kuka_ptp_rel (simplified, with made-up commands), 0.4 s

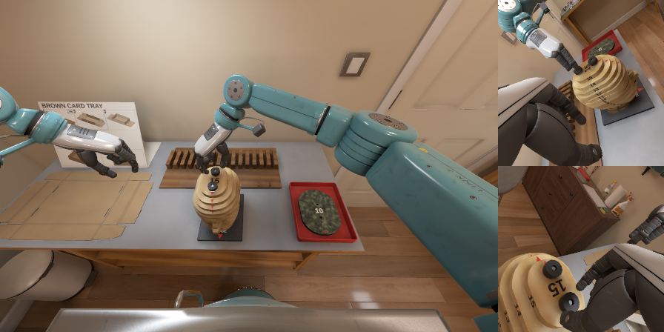R joints 86 0 -80 62 110 -74 -60, 446 103 250, 0 0 -100, -46 89 0, 21, tips 15 22 125, 15 72 125, 7 44 74. L joints 75 81 -64 111 115 -69 -45, 399 325 293, 0 0 -100, -34 94 0, 21, tips 15 -22 124, 15 -72 126, 6 -44 74. Torso joints 369. Base. Head 0 49. Camera 126 1 622, 66 0 -75, 0 -100 0

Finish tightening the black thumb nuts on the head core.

R: PTP_REL {A1 -0.66, A2 -0.81, A3 -0.17, A4 -1.56, A5 -0.16, A6 -0.30, A7 -1.19}
R: GRIP(20.8)
L: PTP_REL {A1 -0.07, A2 0.06, A3 -0.01, A4 -0.15, A5 0.12, A6 0.01, A7 -0.25}
L: GRIP(20.8)
